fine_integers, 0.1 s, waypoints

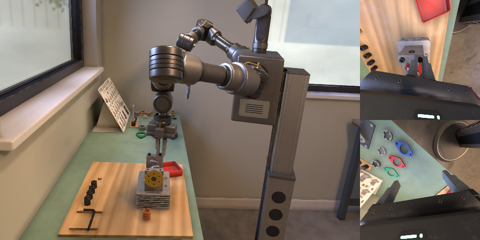R 446 -218 1146, 0 0 -100, -92 39 0, 110. L 385 325 1032, 1 0 -100, -100 -1 -1, 12. Base. Camera 88 1431 1533, 19 -93 -30, -97 -22 6
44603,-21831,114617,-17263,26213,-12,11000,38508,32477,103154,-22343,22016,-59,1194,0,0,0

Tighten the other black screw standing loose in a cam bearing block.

44604,-21848,114561,-17258,26219,42,11000,38542,32494,103170,-11758,29083,21,0,0,0,-3
